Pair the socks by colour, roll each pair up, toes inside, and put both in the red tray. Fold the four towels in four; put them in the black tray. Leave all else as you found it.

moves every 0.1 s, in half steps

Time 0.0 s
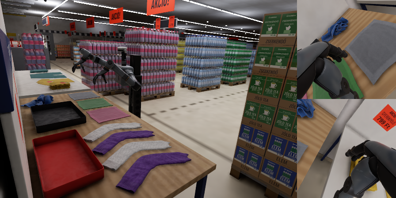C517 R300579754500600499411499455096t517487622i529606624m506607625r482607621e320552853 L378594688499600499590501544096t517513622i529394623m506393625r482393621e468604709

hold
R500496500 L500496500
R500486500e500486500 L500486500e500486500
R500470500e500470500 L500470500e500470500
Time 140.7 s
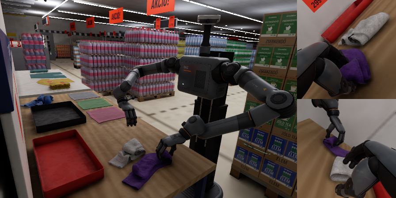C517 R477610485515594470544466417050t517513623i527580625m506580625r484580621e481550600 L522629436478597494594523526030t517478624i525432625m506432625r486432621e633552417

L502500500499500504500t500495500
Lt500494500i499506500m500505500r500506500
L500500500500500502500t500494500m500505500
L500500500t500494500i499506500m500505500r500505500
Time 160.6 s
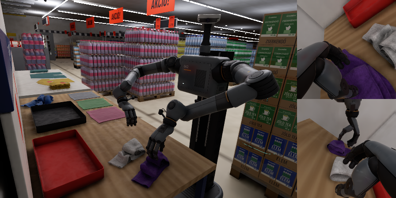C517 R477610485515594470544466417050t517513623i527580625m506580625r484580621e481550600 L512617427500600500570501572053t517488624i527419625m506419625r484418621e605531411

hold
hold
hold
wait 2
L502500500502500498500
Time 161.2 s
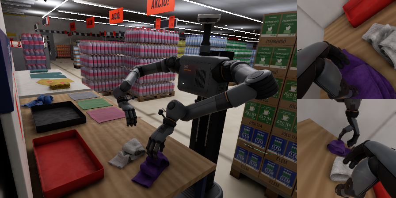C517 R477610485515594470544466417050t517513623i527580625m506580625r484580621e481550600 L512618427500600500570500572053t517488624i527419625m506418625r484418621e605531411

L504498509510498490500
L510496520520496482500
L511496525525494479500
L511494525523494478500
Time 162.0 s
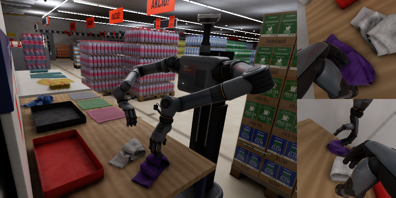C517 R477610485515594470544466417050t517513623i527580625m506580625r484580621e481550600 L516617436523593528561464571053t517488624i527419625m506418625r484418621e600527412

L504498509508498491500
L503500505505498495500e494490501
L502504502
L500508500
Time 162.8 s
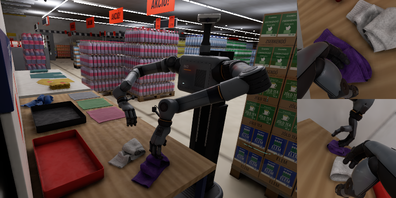C517 R477610485515594470544466417050t517513623i527580625m506580625r484580621e481550600 L517621437527591532559458570053t517488624i527419625m506418625r484418621e598528412

L498514500
hold
hold
L502500500
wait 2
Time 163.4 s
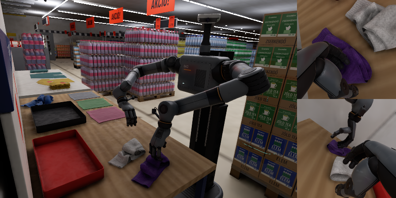C517 R477610485515594470544466417050t517513623i527580625m506580625r484580621e481550600 L517622437527591532559458570053t517488624i527419625m506418625r484418621e598529412

hold
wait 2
L495500493m500499499
L489500485
L487500485
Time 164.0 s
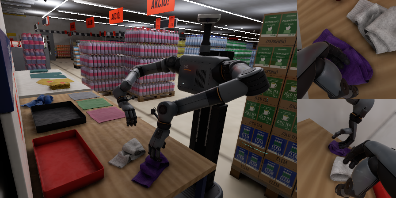C517 R477610485515594470544466417050t517513623i527580625m506580625r484580621e481550600 L515622435527591532559458570054t517489624i527419625m506418624r484418621e597529412

L487500485m500499500
L487500485
L487500485
L487500483
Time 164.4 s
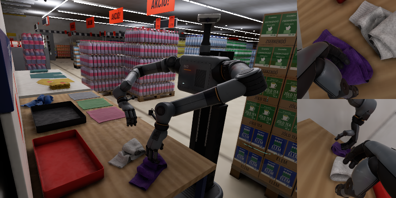C517 R477610485515594470544466417050t517513623i527580625m506580625r484580621e481550600 L513622432527591532559458570054t517489624i527419625m506418624r484418621e595530413

L487502485m500499501
L489502485
L488502487m500500501
L489502485
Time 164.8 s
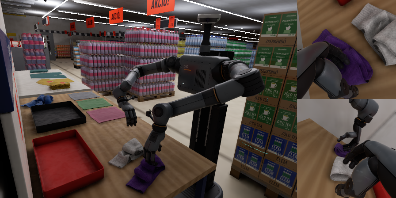C517 R477610485515594470544466417050t517513623i527580625m506580625r484580621e481550600 L510623429527591532559458569054t517489624i527419625m506418625r484418621e594530413

L489504485
L489504485
L488504487
L490502488i500499500
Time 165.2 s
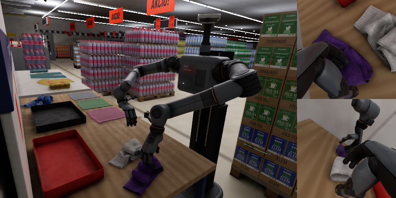C517 R477610485515594470544466417050t517513623i527580625m506580625r484580621e481550600 L507623426527591532559458570054t517489624i527419625m506418625r484418621e592531414

L490502488
L493502493
hold
Lm500499500
Lm500499499
L500500500i500498500
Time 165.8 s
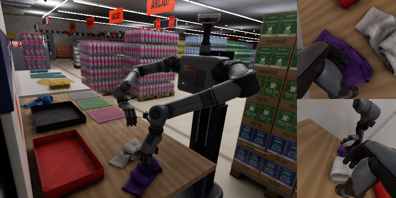C517 R477610485515594470544466417050t517513623i527580625m506580625r484580621e481550600 L506623424527591532559458570054t517489624i527419625m506418624r484418621e591532414

L500490500498500502500r500499501e504486499
L500480500495500503500
L500476500495500505500r500499500
L502476500493500507500i500501500
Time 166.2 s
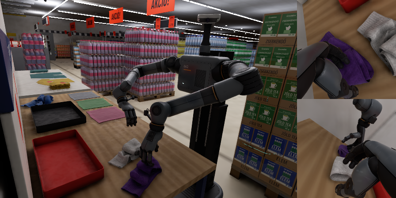C517 R477610485516594470544466417050t517513623i527580625m506580625r484580621e481550600 L506619424524593529560463571055t517489624i527417625m506417624r484417621e592529414

L502482502490500508500i500501500m500500501r500501499
L502488500490500508500
L500494500488500510500
L500498500487502512500r500499500
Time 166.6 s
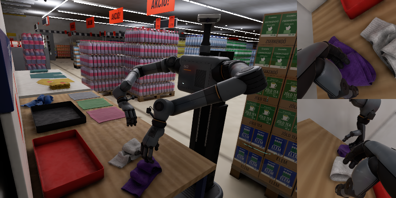C517 R477610485515594470544466417050t517513623i527580625m506580625r484580621e481550600 L506617424517596520562474574055t517489624i527418625m506417625r484418621e595528413

L501498496485502513500
L500498492483500515500
L496498491482502517500
L494500489480502516500t500501500i500499500
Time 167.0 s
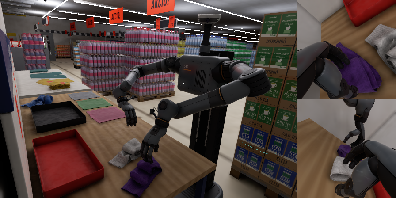C517 R477610485515594470544466417050t517513623i527580625m506580625r484580621e481550600 L505617422506600507565491575055t517489624i527418625m506417625r484417621e599530412

L495500487478502518500e513512499
L495500485477502522500e513514499
L495502485475504523500e515522499
L495502485475504521500e510524500
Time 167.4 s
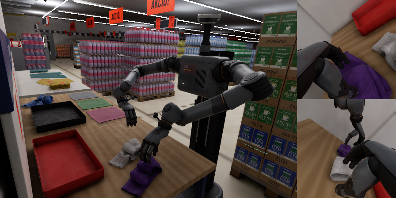C517 R477610485515594470544466417050t517513623i527580625m506580625r484580621e481550600 L503617418490599489566515573056t517489624i527417625m506417625r484417621e601533412

L496502489485502513500
L496500497495500505500
hold
hold
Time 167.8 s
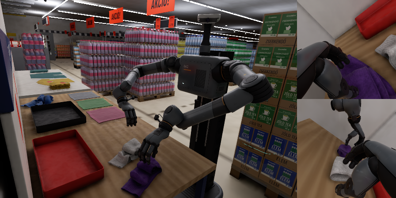C517 R477610485515594470544466417050t517513623i527580625m506580625r484580621e481550600 L503617417486598484566521572056t517489624i527417625m506417625r484417621e602535412

L498502500497510504500t500501500m500499500r500499500
L494504499495518505500i500499500m500498500
L494506499495516505500
L496508499497512504500t500501500r500499500
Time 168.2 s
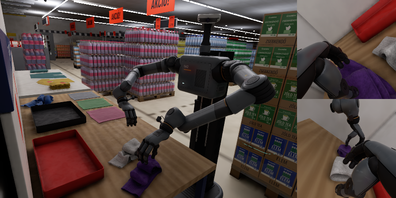C517 R477610485515594470544466417050t517513623i527580625m506580625r484580621e481550600 L501618417481597483572526565057t517490624i527416625m506416625r484416621e603536412

L498512500
L500512500
L500512500
L500516500
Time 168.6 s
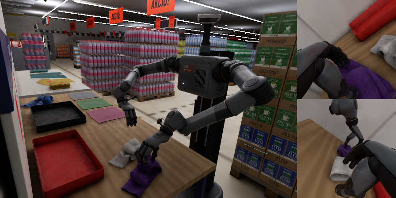C517 R477610485515594470544466417050t517513623i527580625m506580625r484580621e481550600 L501621416480597483573526563058t517490624i527416625m506416625r484416621e604538412

L500518500
L500520500
L500522500e491508502
L500522500
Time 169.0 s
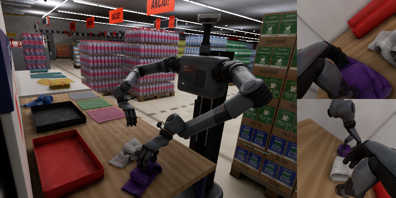C517 R477610485515594470544466417050t517513623i527580625m506580625r484580621e481550600 L501625416481597483573526563058t517490624i527416625m506416625r484416621e602540412

L500512500
L502504500
hold
hold
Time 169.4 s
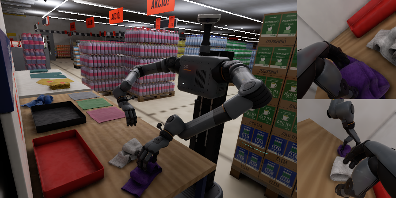C517 R477610485515594470544466417050t517513623i527580625m506580625r484580621e481550600 L501626417480597483573526563058t517490624i527416625m506416625r484416621e602541413

L500502500498502502500t500499500i500502500m500502500r500502500
L500502500497502504500t500496500r501506500
L500502500497500505500t500498500m500502500r500502500
L500502498497498505500r500505500
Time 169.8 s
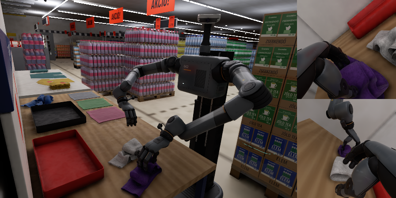C517 R477610485515594470544466417050t517513623i527580625m506580625r484580621e481550600 L501626417478596481572529562054t517488624i527418625m506417625r484419621e602542413

L500504498497500504500t500495500i500504500m500502500r500504500
L498504500495500503500t500496500i500505500m500505500r500505500
L498504500495500505500t500496500m500505500
L500504500497500505500t500496500i500505500m500506500r500504500
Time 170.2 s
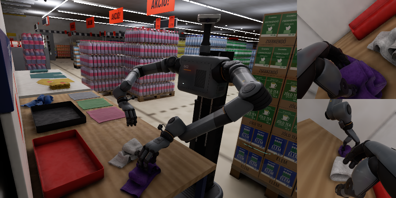C517 R477610485515594470544466417050t517513623i527580625m506580625r484580621e481550600 L501626417475594479572533562046t517484624i526423625m506422625r485424621e603543413

L500504498497500505500t500496500i500505500m500506500
L500504498495500505500t500496500i500505500m500506500r500505500
L500504500495500505500t500496500i500505500m500505500
L500504500494500507500t500496500i500505500m500505500r500504500
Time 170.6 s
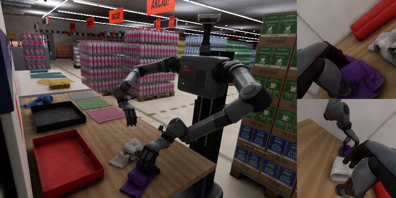C517 R477610485515594470544466417050t517513623i527580625m506580625r484580621e481550600 L501626416472593476570537560035t516480624i526429625m506429625r485429621e603545413

L500506500492500509500t500496500r500503500
L500506500492500509500t500496500i500505500m500505500r500504500
L500506500494500509500t500496500
L500506498494500509500t500496500i500505500m500505499r500504500
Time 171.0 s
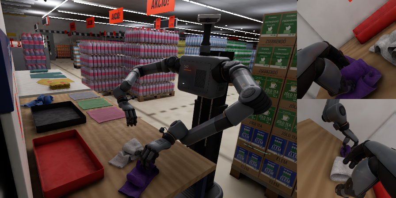C517 R477610485515594470544466417050t517513623i527580625m506580625r484580621e481550600 L501627416466589471568545558024t516474623i525434625m506434625r486433621e604548414

L500506498492500509500t500496500r500503500
L500506500492500509500i500505500m500505500r500504500
L500506500492500509500t500497500r500504500e495508503
L500506500494500507500t500497500
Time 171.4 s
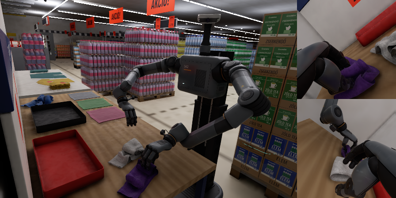C517 R477610485515594470544466417050t517513623i527580625m506580625r484580621e481550600 L501627416460585466565552555015t516470623i525438625m506438625r486438621e604550414

Lt501499500i500503499m500501499r501505500
L500504498498498502500t501495499i500505499m500502499r501507500
Lt501492498i499507498m500503499
Lt501492498m500503499
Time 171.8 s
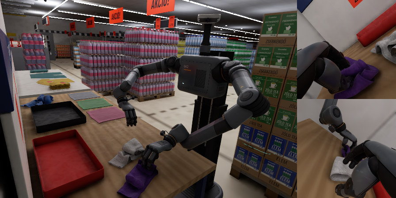C517 R477610485515594470544466417050t517513623i527580625m506580625r484580621e481550600 L501627416460584465564554555009t517466623i525441624m506440624r487444621e603551415

Lt501493498i500506498m500503499
Lr500502500
Lt501496499i500504499
L500500500502500498500t501497499i500503499
L500494500508498491500t500498500m500501500
L502486502513496484500
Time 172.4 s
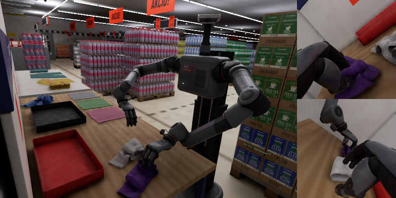C517 R477610485515594470544466417050t517513623i527580625m506580625r484580621e481550600 L501627416464588468566548558010t517467623i525441624m506440624r487445621e604549414

L503484505518496481500t500498500i500502500
L505484505519496479500t500498500r500501500
L507484507519496479500
L505486507518496481500t500498500r500502500e491464494
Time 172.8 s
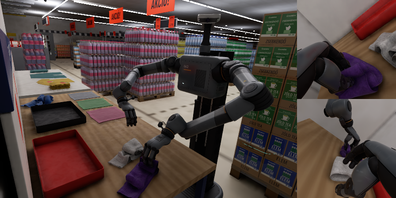C517 R477610485515594470544466417050t517513623i527580625m506580625r484580621e481550600 L503624418478596480570529565011t516468624i525441625m506441624r487446621e604543413

L507490507518494481500m500501500
L507494507519494479500t501498500
L509496508519496479500
L510498510521496480500m500501500
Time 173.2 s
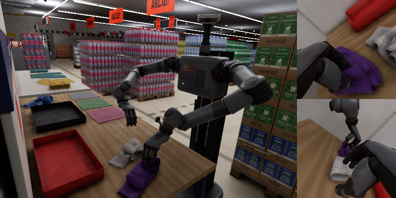C517 R477610485515594470544466417050t517513623i527580625m506580625r484580621e481550600 L505623421494600494570509571011t517469624i525441625m506441625r487447621e602537412

L514498513521494480500i500502500r500501500
L515498515521494480500m500501500
L515500515521496480500t500497499
L515500515521496480500i500502499m500502500r500501499
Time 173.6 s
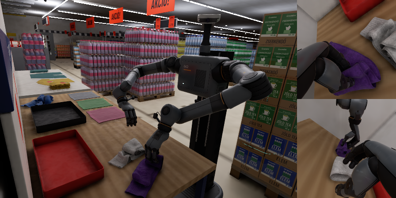C517 R477610485515594470544466417050t517513623i527580625m506580625r484580621e481550600 L509623425509599510567487573011t517469624i524442625m506441625r487447621e600533412

L514500513521494480500e481478502
L510500510521494480500
L509500508520496482500i500502500r500501500
L505500505520496484500
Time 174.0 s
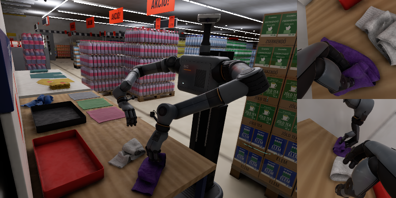C517 R477610485515594470544466417050t517513623i527580625m506580625r484580621e481550600 L512623427522594525561466571010t517469624i524442625m506443625r487448621e597529412

L502502500520496484500
L498504498517496485500
L497506495515496487500
L497508495515496487500
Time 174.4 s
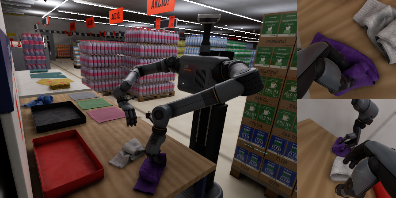C517 R477610485515594470544466417050t517513623i527580625m506580625r484580621e481550600 L512624427531587538555451568010t517469624i524443625m506443625r487448621e593530413

L497510495515496487500
L495510495515498489500
L497508495
L498502498502500498500
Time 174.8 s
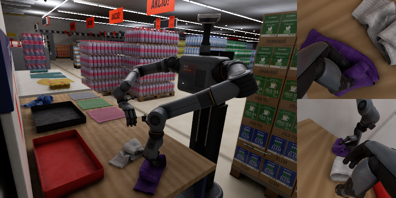C517 R477610485515594470544466417050t517513623i527580625m506580625r484580621e481550600 L511626427536581546551442564010t517469624i524443625m506443625r487448621e589532415

L502500500
hold
hold
hold
hold
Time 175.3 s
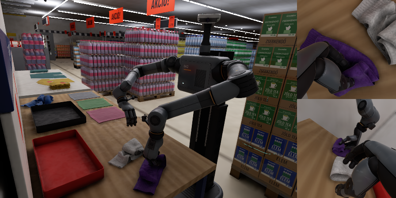C517 R477610485515594470544466417050t517513623i527580625m506580625r484580621e481550600 L511625427536581546550442564010t517469624i524443625m506443625r487448621e589532415

L498498498r500499500
Lt500497500i500499500m500499500r500496500
L496498497t500502500i501493500m500493500r499489500
L497498495498500502500t500498500i500496500m500496500r499491500
